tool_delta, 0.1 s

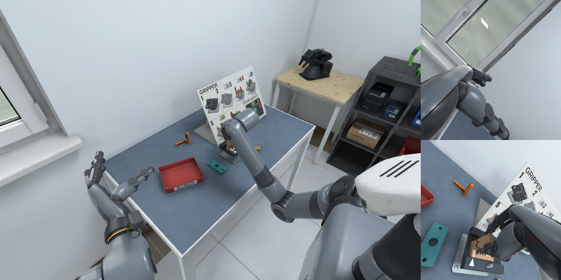R 83 661 773, 10 98 15, -48 -8 87, 5, tips 16 31 123, 25 61 124, 6 44 68, -13 40 60. L -197 379 352, 17 1 98, 97 14 -17, 96, tips 17 13 122, 29 -106 123, 6 -107 125, -18 -107 121. Camera 1582, 0 65 76, 100 0 0

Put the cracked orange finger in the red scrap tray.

R500500499500500500495t503515496i499486495m500500497r500501497
